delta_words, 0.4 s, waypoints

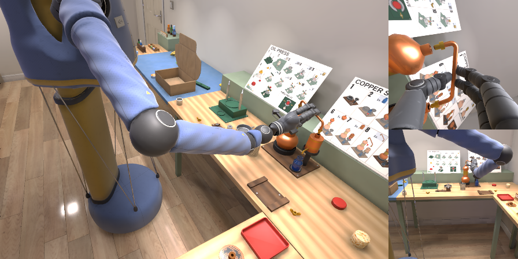R 533 491 817, 89 -15 42, 1 -93 -36, 4, tips 0 -14 176, 15 13 178, -15 13 178. Base. Camera 765, 3 59 81, 100 -4 0

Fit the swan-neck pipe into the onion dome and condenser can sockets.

R down 8 tipleft 1 close 4t500515493i500487495m500488495 B500500500
